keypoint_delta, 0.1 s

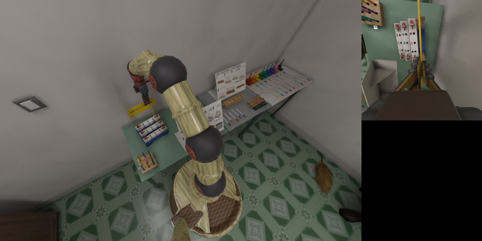R -254 664 626, 0 100 1, -62 -1 79, 2. Camera 969, 0 82 57, 100 0 0

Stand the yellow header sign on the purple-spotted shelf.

R497505503500500501505500494
